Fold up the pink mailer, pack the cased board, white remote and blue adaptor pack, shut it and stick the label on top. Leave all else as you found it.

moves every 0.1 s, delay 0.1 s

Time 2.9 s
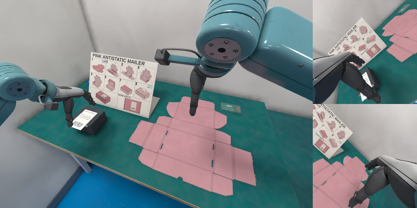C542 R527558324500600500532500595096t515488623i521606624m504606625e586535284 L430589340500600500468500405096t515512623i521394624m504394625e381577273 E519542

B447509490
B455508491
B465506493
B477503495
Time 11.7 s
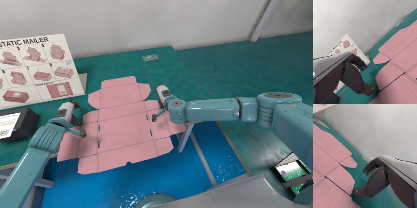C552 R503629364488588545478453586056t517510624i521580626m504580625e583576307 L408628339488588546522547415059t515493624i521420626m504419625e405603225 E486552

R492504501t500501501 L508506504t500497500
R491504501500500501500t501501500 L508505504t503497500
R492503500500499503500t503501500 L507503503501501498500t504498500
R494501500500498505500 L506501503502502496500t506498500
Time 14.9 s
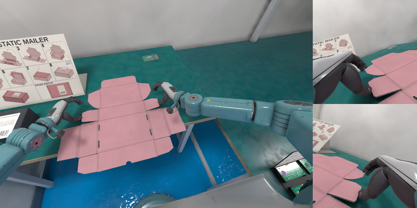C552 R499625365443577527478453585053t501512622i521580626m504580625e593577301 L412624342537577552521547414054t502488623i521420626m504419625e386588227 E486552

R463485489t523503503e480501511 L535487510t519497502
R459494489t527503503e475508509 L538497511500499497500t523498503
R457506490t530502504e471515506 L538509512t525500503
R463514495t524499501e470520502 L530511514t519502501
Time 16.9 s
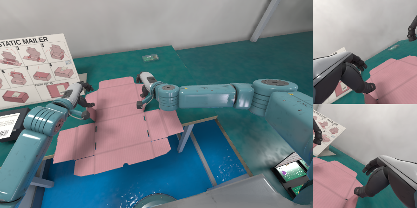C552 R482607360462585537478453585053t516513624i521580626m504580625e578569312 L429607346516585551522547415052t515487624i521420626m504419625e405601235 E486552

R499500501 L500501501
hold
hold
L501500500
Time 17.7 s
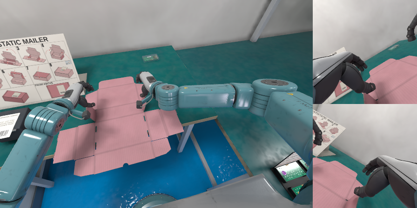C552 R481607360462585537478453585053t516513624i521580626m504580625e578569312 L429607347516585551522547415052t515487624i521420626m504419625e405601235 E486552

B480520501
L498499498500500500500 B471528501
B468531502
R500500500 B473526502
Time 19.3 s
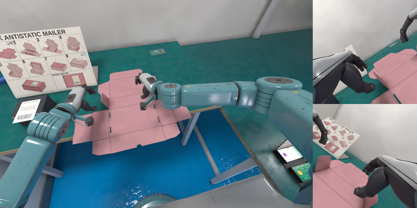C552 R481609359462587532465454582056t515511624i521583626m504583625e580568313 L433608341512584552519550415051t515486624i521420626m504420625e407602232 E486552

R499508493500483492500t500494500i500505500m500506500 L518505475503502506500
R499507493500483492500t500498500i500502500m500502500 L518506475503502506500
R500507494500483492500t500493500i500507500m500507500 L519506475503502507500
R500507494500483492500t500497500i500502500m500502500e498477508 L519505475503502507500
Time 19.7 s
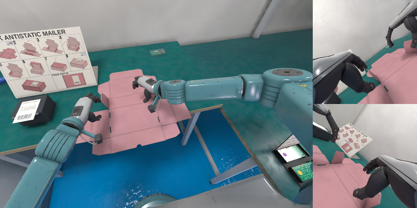C552 R481612355466591524441459569065t515507624i521587626m504587625e582562314 L441610331506583556512555417049t515485624i521421626m504420625e411606222 E486552

R499508493500483492500t500493500i500507500m500507500e495475509 L518506474503501507500
R498507492500483492500 L517507474503501507500
R499507492500483492500 L518507475503502507500
R499507493500484492500 L518508476503502507500e510500475
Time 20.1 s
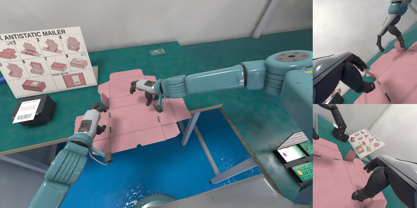C552 R481616352471594517421467552079t515500625i521594626m504594625e581553317 L448613320499580559505559420049t515485624i521421626m504420625e417608211 E486552

R499508493500484492500 L518509476503502508500e511499474
R499508493500483492500 L518510476503502508500
R499507493500483492500 L518511476503502508500
R499507493500483491500 L517512476503502508500
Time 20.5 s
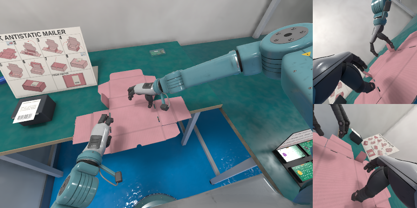C552 R481619349479597511408476531080t515499624i521594626m504594625e573541321 L455616311492577563496563422049t515485624i521421626m504420625e422609200 E486552

R499508493500484491500 L518513477504503508500
R499507493500484492500 L518514478504503508500
R499507493500483492500e467484498 L518515479504502508500
R499507492500483492500e476493498 L516518481503502508500
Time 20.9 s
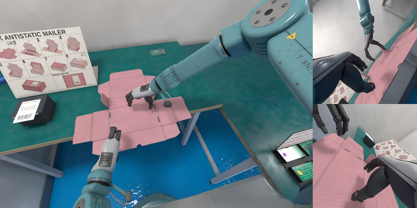C552 R481622346488599508401487508080t515499624i521594626m504594625e558528322 L463622301485572568485566426049t515485624i521421626m504420625e431606188 E486552

R499509491500483491500e481501499 L510529490502501505500e516496488
R499510493500485492500e484505499 L502537502
R499517496500490495500e490513500 L495528518
R500523498e497521502 L492513529
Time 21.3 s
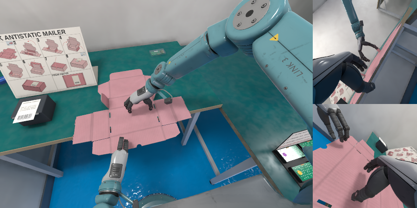C552 R481626343498600506401499485080t515499624i521594626m504594625e550527321 L466634299482569570480567428050t515485624i521421626m504420625e438605182 E486552

R500522500e502523502 L494503523e494509521
R500517501e503519501 L497498509
R500509500e503510500 L500486499
L501476499
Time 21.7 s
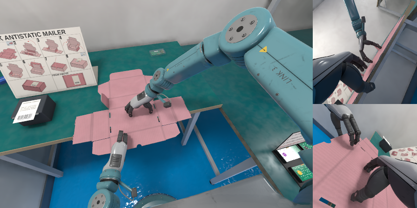C552 R481633343498600506401499483082t516498624i521594626m504594625e549535322 L463634307482569570480567428050t515485624i521421626m504420625e436608191 E486552

Rt499502500 L499470505497500500500
L497469511494500499500
Rt499503500 L495472517491500498500
L494477522489500497500t498496500
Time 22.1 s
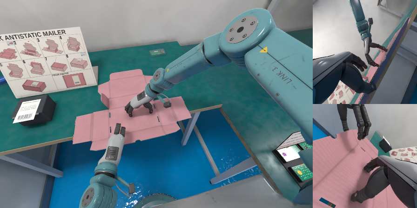C552 R481632343498600506401499484082t516498624i521594626m504594625e549535322 L463623309482573566481563425054t517489624i521421626m504420625e432609194 E486552

L493482527487501497500t497494500e482506551
Rt499503501 L493487531487501497500t497492500e486503554
R501509499t498504501i501500500 L492494532487500497500t497490500e491500551
L491500532487500496500t497489499
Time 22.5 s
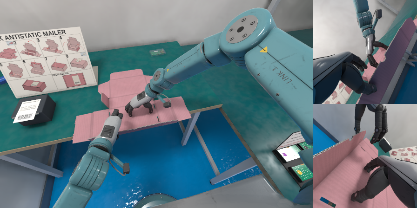C552 R481632343498600506401499484082t516498624i520595625m504594625e549535322 L461617319486584552483550415056t516491625i521421626m504420625e425611213 E486552

L491506531488500496500t498489499
L492510529489500497500t498490499
R501509499500499500500 L493512524491499498500t498490499
Rt498504500i502499499 L495512519494499498500
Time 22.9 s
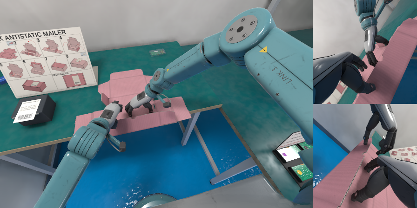C552 R480632343498600507401499484082t515498624i520595625m504595625e549535322 L458619329490592537485535408052t515487624i521421626m504420625e423610230 E486552

Ri502499500 L496509512t499490499
Rt498505501 L496503504
Rt498505501 L494495490501498500500
Rm500499501 L493488476501496499500
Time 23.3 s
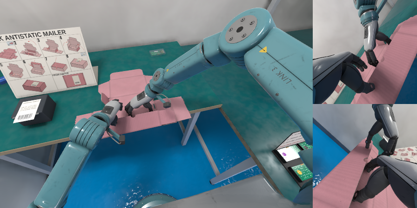C552 R480633343498600507401499484082t515498624i521595625m504595625e549535322 L457621331491594533486532406048t514484624i521421626m504420625e423609234 E486552

L495491467t500496500
Rt498506500i501498500 L497500465t500499500
L493511467t500501501
L488517472t500503501
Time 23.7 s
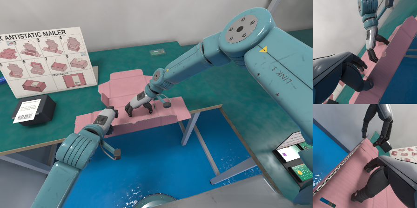C552 R480632343498600507401499484082t515498624i522595625m504594625e549535322 L455618318491594534489533406043t515478624i521421626m504420625e422610224 E486552

Ri500498501 L490513484t500505501
Rt498507501 Lt501506500
Rm500500501 L499501500
hold
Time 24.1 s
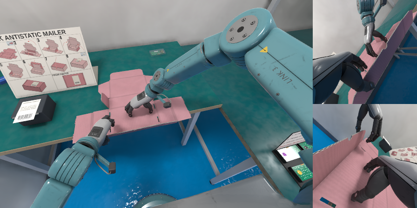C552 R480632343498600507401499484081t515498624i522594625m504594625e549535322 L452622312491594534489533406048t515484625i521421626m504420625e418609214 E486552

Rt498507501
hold
Rt498508501
L499501502
Rm501500500
L499501502
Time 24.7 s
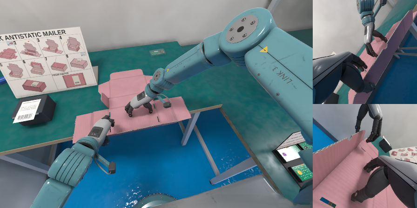C552 R480632343498600507401499484081t515498624i521594625m504594625e549535322 L452622312491594533489533406050t515486624i521421626m504420625e418609214 E486552

hold
Rt498508500
hold
Rt498509500i499498500 L494502499500499499500
L483504497500497499500
L474506495500495498500
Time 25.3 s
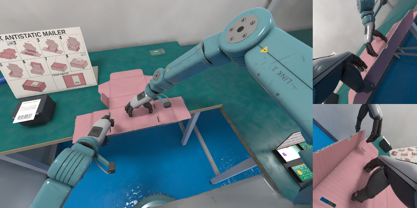C552 R480632343498600507401499484080t515500624i522595625m504595625e549535322 L451622312491594534490533406050t515486624i521421626m504420625e418609214 E486552

Rt499507501m501499501 L471507494500495498500
Rt499506501 L474503501499496498500e483493494
L481496514497498499500e486495515
Rt500504501 L489491526496499499500e492499532
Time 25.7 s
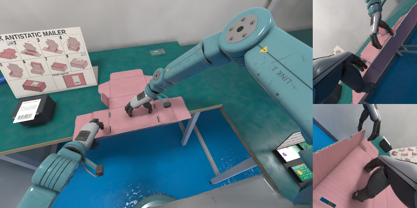C552 R480632343498600507401499484077t514502624i521594625m504594625e549535322 L441624310492594533496533406050t515486624i521421626m504420625e412606209 E486552

R502510500t500503501 L497489530495500499500
L505490530495500499500
Rt501501500 L512491529496500499500
L518493524496500499500t500498500
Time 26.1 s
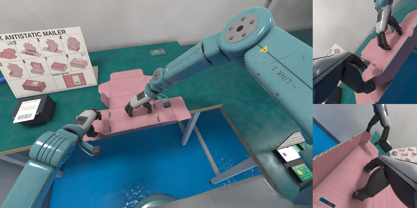C552 R480632343499600507401500484076t514503625i521593625m505594626e549535322 L439620320493596526498526404052t515488624i521421626m504420625e411606223 E486552

Rt501500500i500500501 L521496518495500499500t500497500
Rt501499500m500501500 L523499513495500498500
L524501509495500498500
Rt502498500i500501500 L524503504t501497500
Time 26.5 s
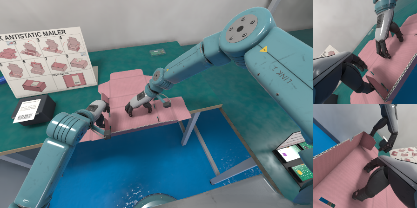C552 R480632343498600507401499483076t514503625i521593626m505594626e549535322 L447618328495598520498520402051t514487624i521421626m504420625e418606236 E486552

Rt502497500i500501499 L524505498
L519506496499500500500
Rt502496500 L510503498
Rt502496500m499500500 L495498502501500500500t502500500
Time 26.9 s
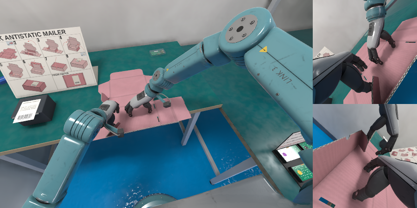C552 R480632343498600507401500483077t514502625i521593626m505595625e549535322 L456620328496598517498517402049t514484624i521421626m504420625e424608239 E486552

Rt502495500i500502500 L479492506503500501500
L468489505503500501500t502501500
Rt503494499 L464489500
Ri501503500 L472492497t500502500
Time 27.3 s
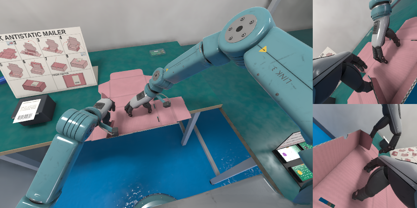C552 R480632343499600507401500483077t514502625i521593625m504594625e549535322 L450617329495598520498520402048t516484624i521421626m504420625e420607238 E486552

Rt503493499 L486496498t499501500
hold
hold
Rm500499500
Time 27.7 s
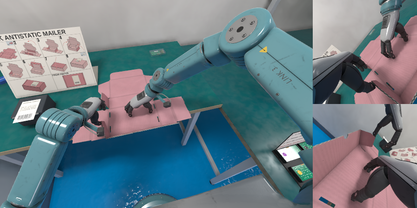C552 R480632343498600507401499483082t516498624i521594626m504595625e549535322 L442614328495598520498520402050t516485624i521421626m504420625e415605236 E486552

Ri500502499 L499502500501500501500t500503500i500497500m500498500
L493504492506502504500
L486507483511505507500m500498500
Rt501498499 L481511479514507508500t500503500i500497500m500497500
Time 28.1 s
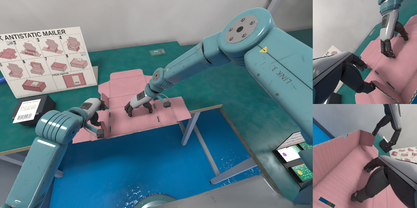C552 R480632343498600507401499483082t516498624i521595625m504595625e549535322 L441615326493597524496524403053t515487624i521419626m504419625e414606233 E486552

Ri500501500 L478515479515508509500
Rm501499500 L479517479515508509500
Rt501499500 L483518478515507509500
Ri500500501m501499501 L490517478515507509500
